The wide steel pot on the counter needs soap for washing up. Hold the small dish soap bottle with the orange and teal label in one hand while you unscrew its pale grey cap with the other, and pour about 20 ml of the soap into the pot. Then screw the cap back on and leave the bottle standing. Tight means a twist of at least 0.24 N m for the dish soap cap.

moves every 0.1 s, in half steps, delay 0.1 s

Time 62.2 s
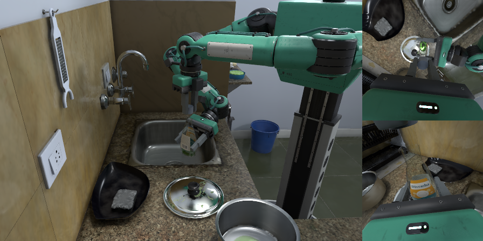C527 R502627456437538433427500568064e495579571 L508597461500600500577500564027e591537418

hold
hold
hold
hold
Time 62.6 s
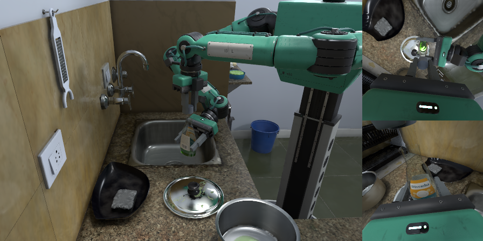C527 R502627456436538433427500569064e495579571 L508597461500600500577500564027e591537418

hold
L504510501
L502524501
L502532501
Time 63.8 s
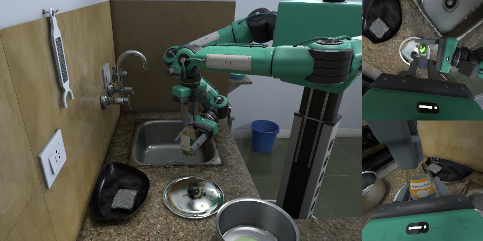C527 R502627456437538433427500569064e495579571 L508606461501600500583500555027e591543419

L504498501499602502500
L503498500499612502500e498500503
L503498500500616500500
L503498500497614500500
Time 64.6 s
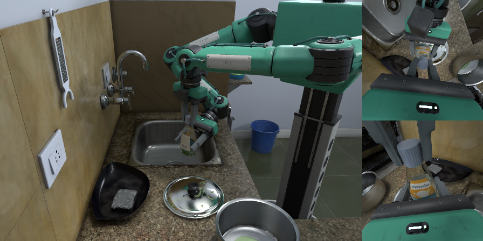C527 R502627456436537432427500569064e495579571 L508606462500600500565500424027e591542419

L503498500497616500500
L504498501497618500500e500496503
R503500502 L504500501500618500500
L503498500500616500500
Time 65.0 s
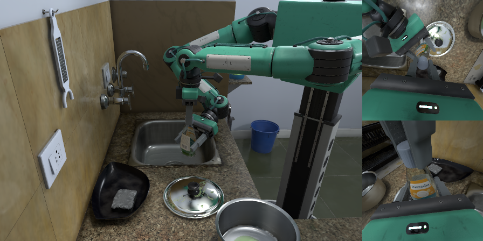C527 R502627455436538433427500569064e495579571 L508607462500600500487500401027e591542419

L504496498499616502500e499498502
L504498498499616502500
L506498499497616500500
L504498498497614500500e497500505
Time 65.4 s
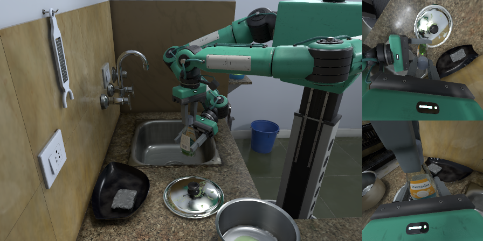C527 R502627455436538433427499569064e495579571 L508607462500600500417500444027e591542419

L504498498500612500500
L504496498500602500500
L504494498499588502500e499494502
L504496498499570502500
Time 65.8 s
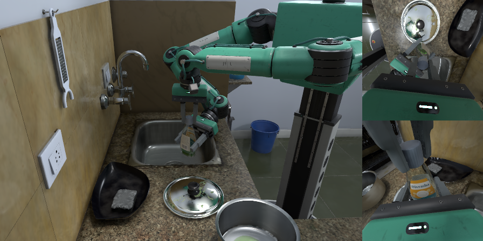C527 R502627456437539433427500569064e495579571 L508607462501600500404500526027e591542419

L504496498499556502500
L503496500497546500500
L501496498498538499500
L501496498500530500500
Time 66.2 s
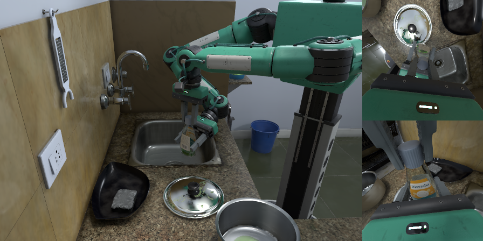C527 R502627456436538433428500569064e495579571 L508607462500600500421501561027e590542419

L504496498499524502500
L504496498499514502500
hold
hold
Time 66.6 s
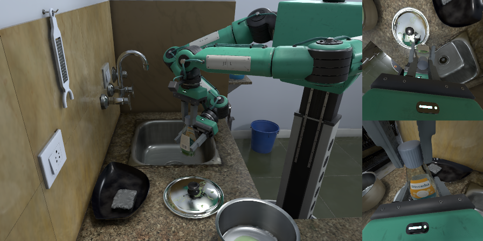C527 R502627456436538433428500569064e495579571 L508607462501600500430500571027e591543419

L503496500
hold
L503496500499502502500
hold
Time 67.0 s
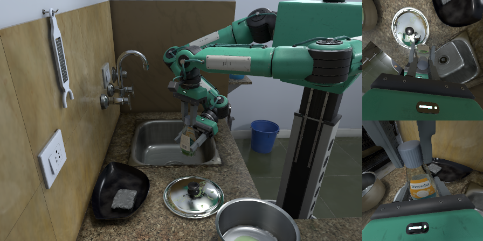C527 R502627456436538433428500569064e495579571 L508607462501600500430500571027e591543419

hold
L504496498499502502517
hold
hold
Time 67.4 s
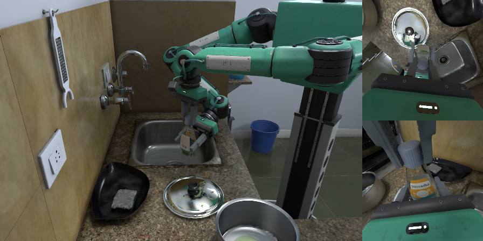C527 R502627456436538433428500569064e495579571 L508607461500600500430500572037e591543419

hold
L503496502500500500504
L503482502
L504464501500500500504
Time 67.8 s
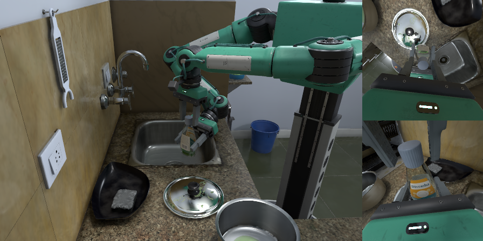C527 R502627456437538433427500569064e495579571 L508607461500600500431500572048e591543419

L506436499e498464499
R500498500 L507414497500500500504e500452500
R488500499499504502500 L516402491e507448490
R468506497499510502500 L523408484500500500503e511454484
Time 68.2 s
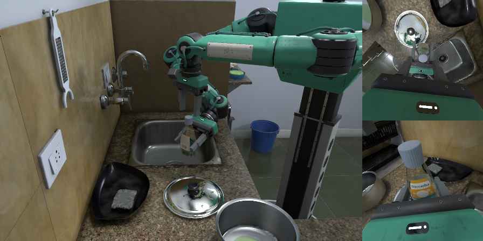C527 R502627456437538433427500569064e495578571 L508595461500600500431500572056e591536418

R434514490500518500500 L527422479e518460478
R402520487500524500500 L524438483
R381524485500530500500 L518458485
R371528486500534500500 L512474494
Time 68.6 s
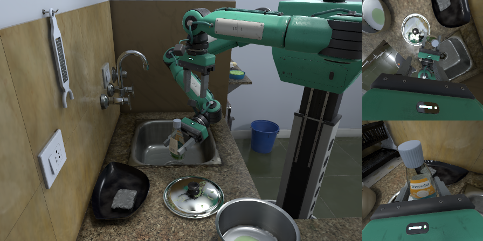C527 R489630454429538440436500576064e495579569 L512579457500600500431500572059e595527413

R368528486500534500500 L509486497
R372528488500532500500 L506494499
R383532489502530501500
R394536487502528501500e506516436
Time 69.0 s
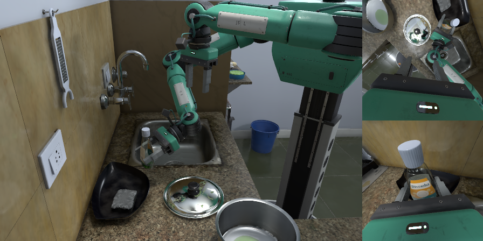C527 R461637451417538458455501589064e495582560 L513575456500600500431500572059e596525412

R418546489500522500500e509520438
R440554492500514500500 L504498501
R468560497500508500500
R488558499
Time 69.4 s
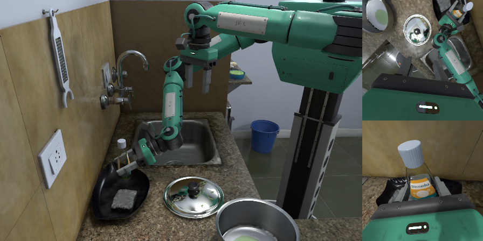C527 R441648448411538473471500596064e498588547 L513576456500600500431500572059e596525412

R500546500
R503528500
R503512500
hold
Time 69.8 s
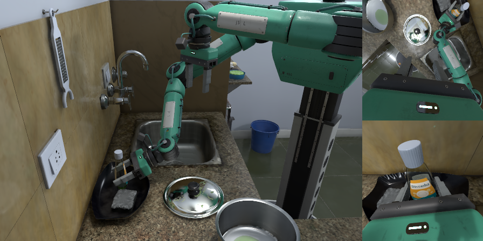C527 R440656448411537473471500596064e500591545 L513575457500600500431500572059e596525412

hold
hold
hold
hold
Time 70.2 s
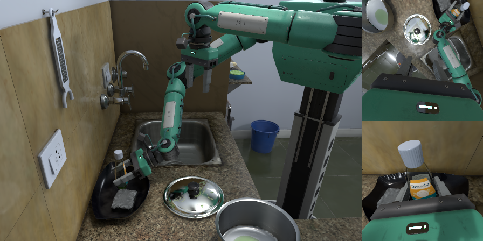C527 R440656448411537473471500596064e500591544 L513575457500600500431500572059e595525412

hold
L501498498
hold
hold
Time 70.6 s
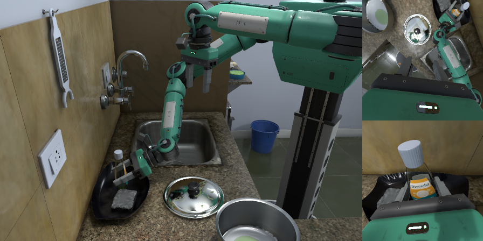C527 R440656448411537473471500596064e500591544 L513575456500600500431500572059e595525412

hold
hold
R503498500500500500500
hold
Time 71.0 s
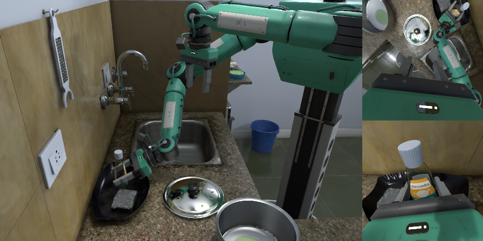C527 R440656448411537473471500596064e500591544 L513575456500600500431500572059e595525412

hold
hold
hold
R504496501
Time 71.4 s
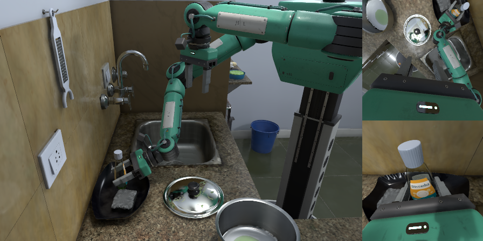C527 R440656448411537473471500596064e500591544 L513575456500600500431501572059e596525412

L503498500
hold
hold
R502496501500500500520
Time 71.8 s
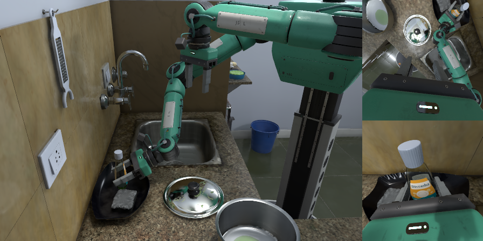C527 R440656448411537473471500596064e500591545 L513575456500600500431500572059e596525412

hold
hold
hold
R506498502500500500505
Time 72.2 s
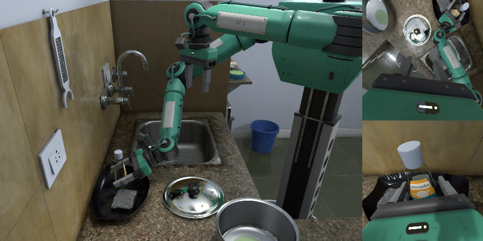C527 R440656448411538473471500596084e500590545 L513575456500600500431500572059e596525412

R517500504
R530500509500500500504
R547488516
R562472519500500500504
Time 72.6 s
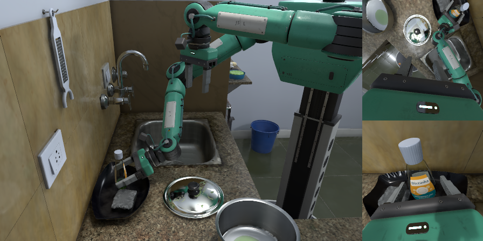C527 R444656449411538473471500596093e500591548 L513575456500600500431500572059e596525412

R574454520
R577442522
R571434520
R563432517500500500503
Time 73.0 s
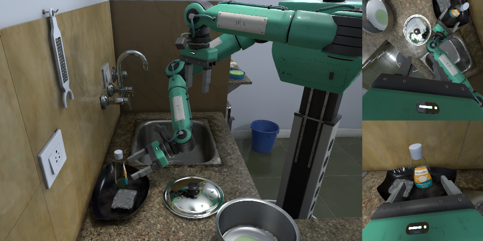C527 R457648453411538473471501596097e499589553 L513575456500600500431500572059e596525412

R551440514
R539454510
R526468508
R517480504
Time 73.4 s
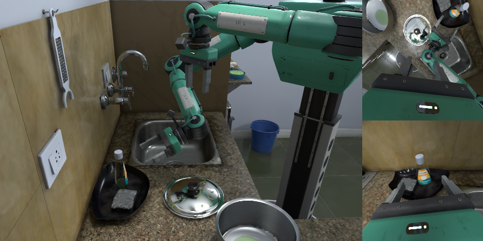C527 R467636457412538473471501596100e497586558 L513575456500600500431500572059e595525412

R509490501
hold
hold
hold
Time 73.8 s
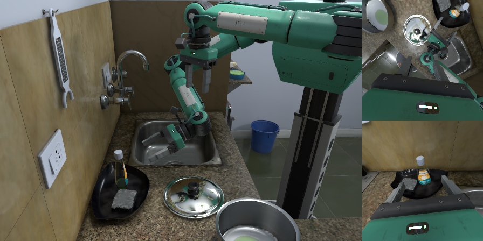C527 R469634457412538473471501596100e497586559 L513575456500600500431500572059e595525412

L504498501
hold
hold
hold
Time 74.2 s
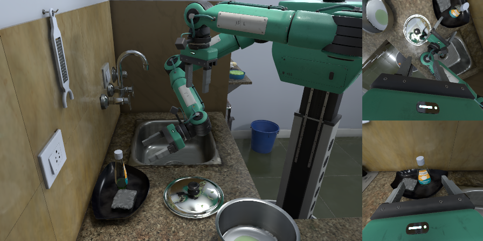C527 R469634457412538473471501596100e497586559 L513575456500600500431500572059e595525412

hold
hold
hold
hold
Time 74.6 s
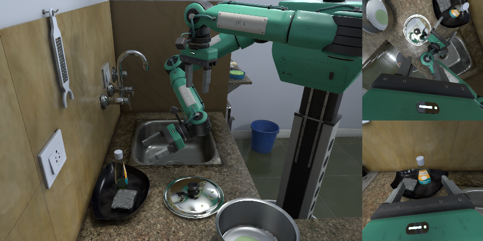C527 R469634457412538473471501596100e497586559 L513575456500600500431500572059e596525412

hold
hold
hold
hold
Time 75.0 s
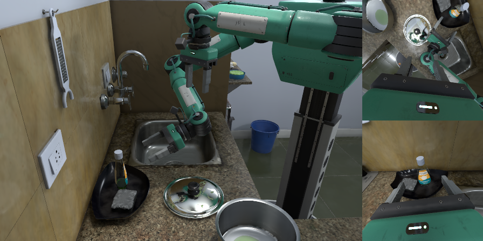C527 R469634457412538473471501596100e497586559 L513575456500600500431500572059e596525412

done
